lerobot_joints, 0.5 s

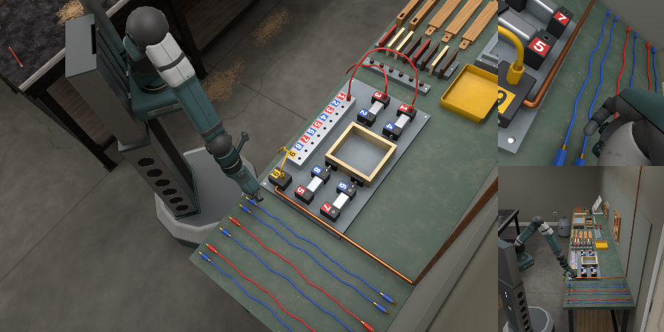R joints 66 34 123 -1 2, 263 -412 901, -8 21 -97, 38 -90 -23, 37, tips 15 11 113, 15 82 113, 6 43 74. Torso joints 694. Base. Camera 326 -1014 2100, -3 50 -87, 96 -22 -16
{"j1.pos": 65.8, "j2.pos": 33.6, "j3.pos": 123.0, "j4.pos": -0.5, "j5.pos": 1.7, "grip.pos": 38, "thumb_x.pos": 15.2, "thumb_y.pos": 11.0, "thumb_z.pos": 112.5, "index_x.pos": 15.1, "index_y.pos": 82.5, "index_z.pos": 113.0, "middle_x.pos": 6.5, "middle_y.pos": 43.4, "middle_z.pos": 73.9, "t1.pos": 694.4, "forward.pos": 0.0, "left.pos": 0.0, "turn_left.pos": 0.0}

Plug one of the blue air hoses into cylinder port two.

{"j1.pos": 66.3, "j2.pos": 37.1, "j3.pos": 122.6, "j4.pos": -3.1, "j5.pos": 0.0, "grip.pos": 38, "thumb_x.pos": 15.0, "thumb_y.pos": 10.6, "thumb_z.pos": 112.1, "index_x.pos": 15.7, "index_y.pos": 82.6, "index_z.pos": 113.1, "middle_x.pos": 6.5, "middle_y.pos": 44.0, "middle_z.pos": 74.3, "t1.pos": 694.4, "forward.pos": 0.0, "left.pos": 0.0, "turn_left.pos": 0.0}
